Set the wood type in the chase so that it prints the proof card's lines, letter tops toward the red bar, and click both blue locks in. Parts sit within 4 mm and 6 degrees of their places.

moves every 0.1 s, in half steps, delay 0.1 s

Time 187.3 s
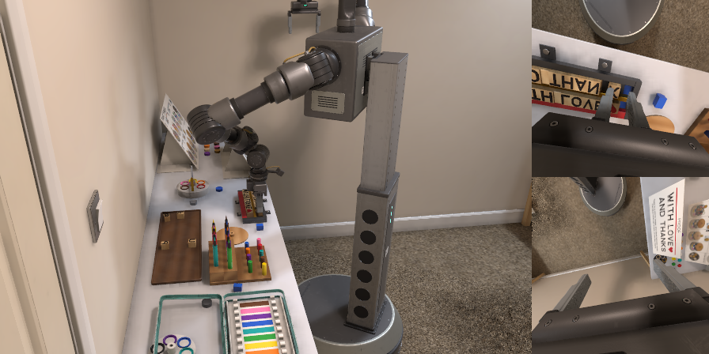C525 R542579798500600500401500489110e603515812 L493719648500600499512499401025e453621607

L501520490
L499516502
L499508510
L498502516
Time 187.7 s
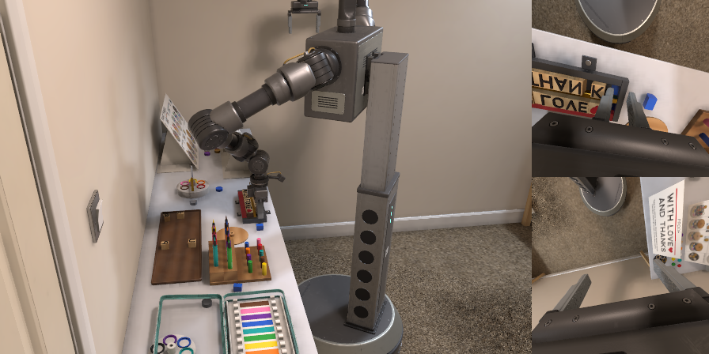C525 R542579798500600500401500489110e603515812 L493723646500600499512499401025e454623606

L498500518
L498500516
L500500513
L500500506
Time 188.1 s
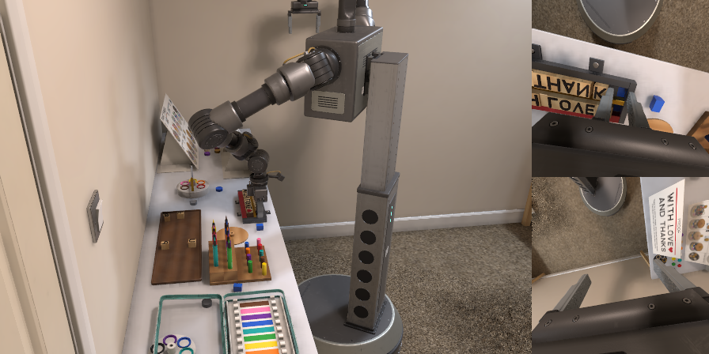C525 R543579797500600500401500489110e603515812 L493723650500600499512499401025e454623610

hold
hold
hold
L501496496
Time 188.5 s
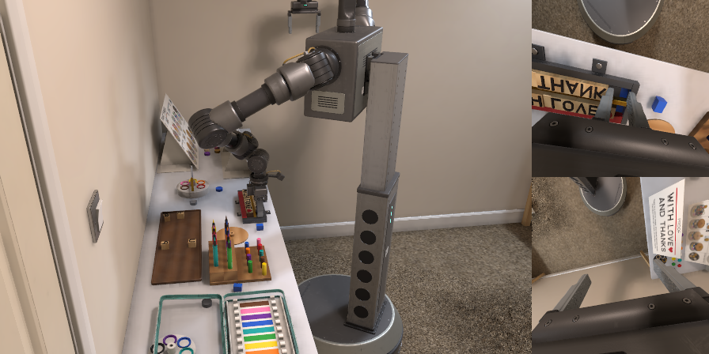C525 R543579798500600500401500489110e603515812 L493723650500600499512499401025e454623610

L500490494
L496474494500492500500
L490460499500478500500
L477464500499450502500e487470495
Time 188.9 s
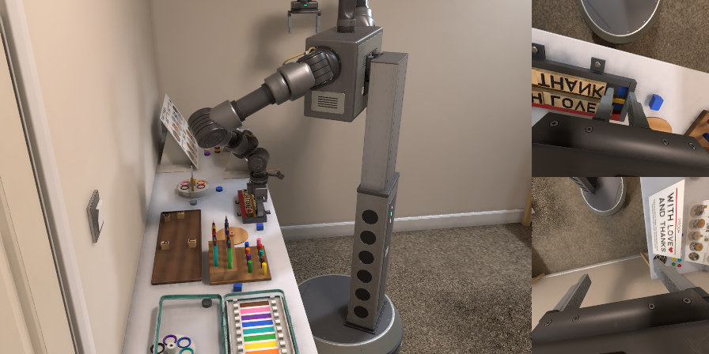C525 R542579798500600500401500489110e603515812 L492719649500600500516500401025e452620609

L462480499499420502508e491472490
L454492499499402502500
L451494500499398502500
L454494499499398502500
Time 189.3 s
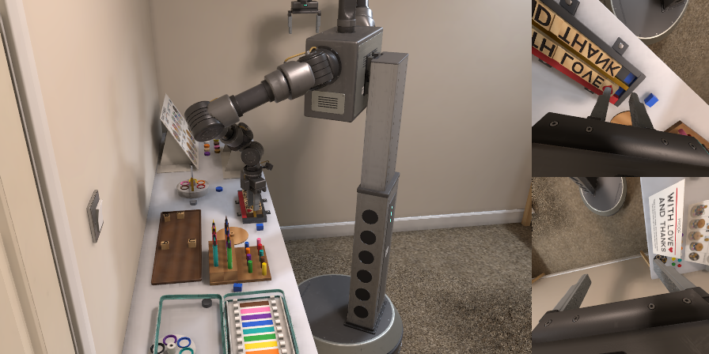C525 R543579798500600500401500489110e604515812 L485715649499600499567500426033e451615606

L454494499497398501500
L452494498497396501500
L451494500497396501500e498484489
L454496499497398501500e499488491
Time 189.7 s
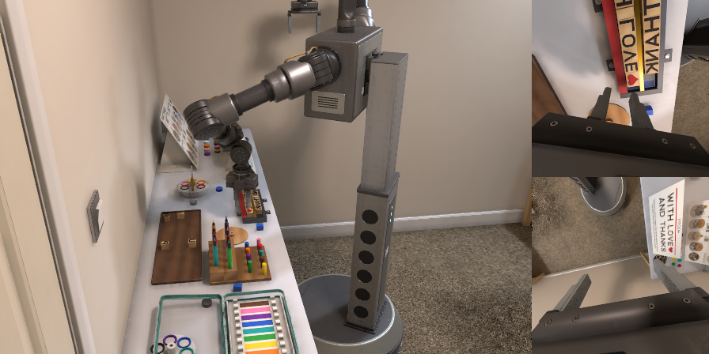C525 R543579798500600500401500489110e604515812 L475714649500600497600500492033e451612603

L455496501498398499500e500490489
L454496499498398499500e502494488
L454496499498398499500e503494486
L454496499498398499500e503494486
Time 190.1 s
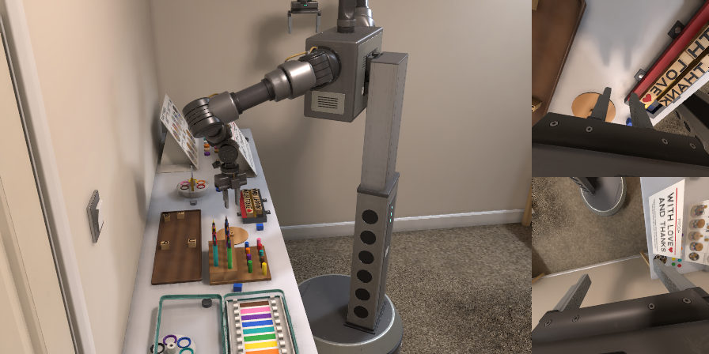C525 R542579798500600500401500489110e604515812 L465713649503600497579500561033e451611600

L453498500498398499500e504500489
L453498500498396499500e504500489
L453498500500396500500e505500487
L453498500500396500500
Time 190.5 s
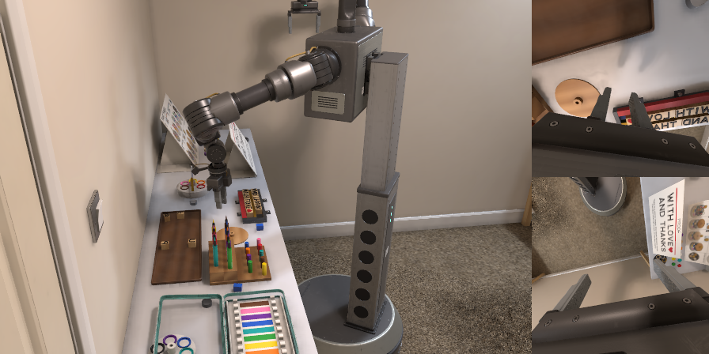C525 R543579798500600500401500489110e604515812 L455713649506600499516500599033e452611598

L453500500501398498500
L453500500501398498500
L453500500500398500500
L453502500500398500500
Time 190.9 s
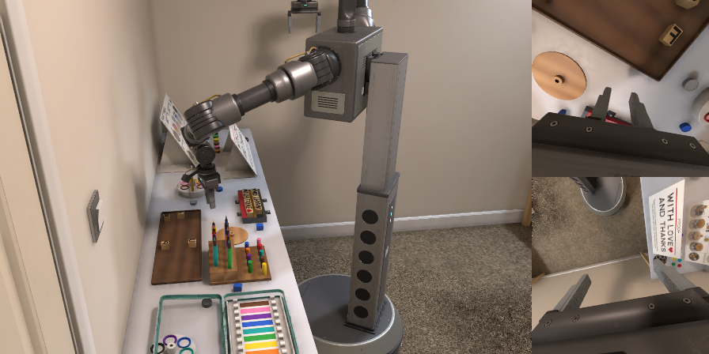C525 R543579798500600500401500489110e604515812 L445713649506600504445500583033e454612596

L453502502503398499500
L451502502502398501500e503506499
L451504500502398501500
L451504500502398501500
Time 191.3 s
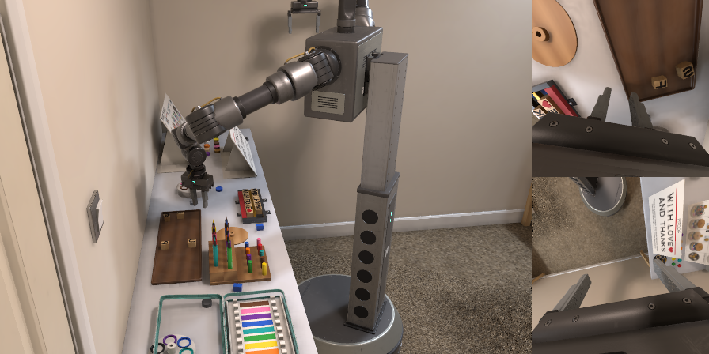C525 R543579798500600500401500489110e604515812 L435713649502600508403500523033e455614595

L456504499502406501500
L470502500502438501500
L487500500500476500500
L498500499
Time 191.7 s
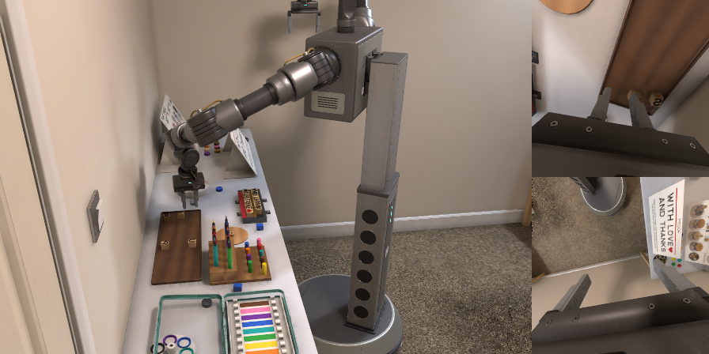C525 R542579798500600500401500489110e604515812 L427714649497600509405500469033e455617596

hold
hold
L481502500502458501500
L460504499501418503500
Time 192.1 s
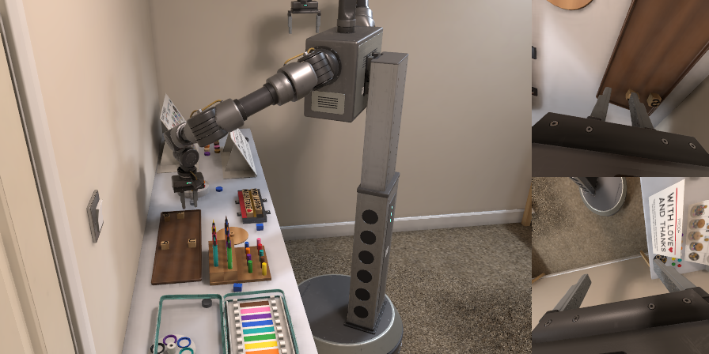C525 R543579798500600500401500489110e604515812 L426714649496600508409500459033e455617596

L451506500501398503500e497512520
L451504500501398503500
L450504497501398503500
L452504498501398503500
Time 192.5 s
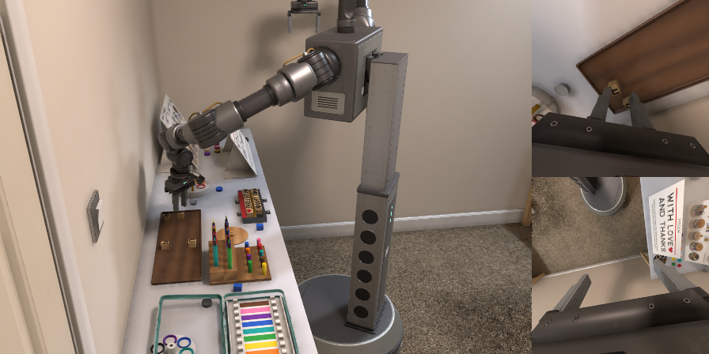C525 R542579798500600500401500489110e604515812 L416715649490599504460500408033e455620601

L455506497499402502500
L457506495499410502500
L469514498499430502500
L480520497499452502500
